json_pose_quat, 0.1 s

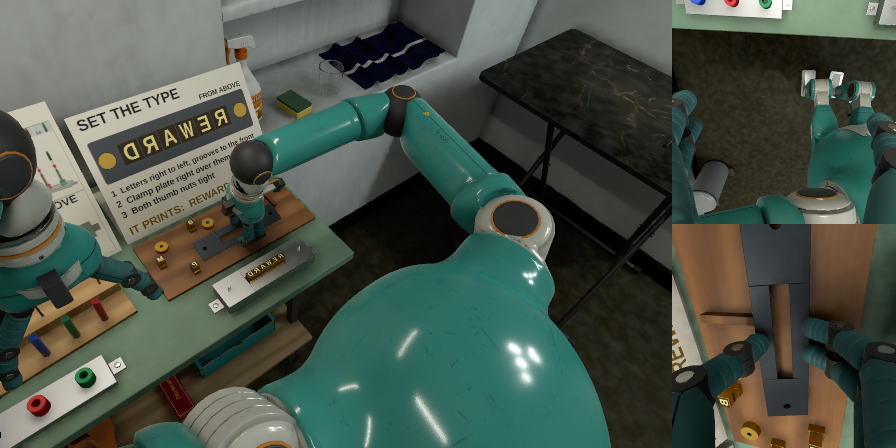R 518 -23 791, 26 0 -97, -97 -1 -26, 26, tips 0 -21 146, 12 22 147, -12 22 147. L 288 293 1081, 0 0 -100, 0 -100 0, 126, tips 0 75 145, 12 -74 147, -12 -74 147. Base. Camera -25 274 1540, 44 -47 -76, -64 -76 10
{"right": {"position": [0.518, -0.023, 0.791], "rotation": [0.091, -0.703, 0.699, -0.094], "gripper": 0.026, "thumb": [0.000, -0.021, 0.146], "index": [0.012, 0.022, 0.147], "middle": [-0.012, 0.022, 0.147]}, "left": {"position": [0.288, 0.293, 1.081], "rotation": [0.000, 1.000, 0.001, 0.000], "gripper": 0.126, "thumb": [0.000, 0.075, 0.145], "index": [0.012, -0.074, 0.147], "middle": [-0.012, -0.074, 0.147]}, "base": [0.000, 0.000, 0.000]}

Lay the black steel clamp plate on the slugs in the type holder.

{"right": {"position": [0.519, -0.024, 0.790], "gripper": 0.011, "thumb": [0.000, 0.002, 0.136], "index": [0.012, 0.003, 0.141], "middle": [-0.012, 0.005, 0.141]}}
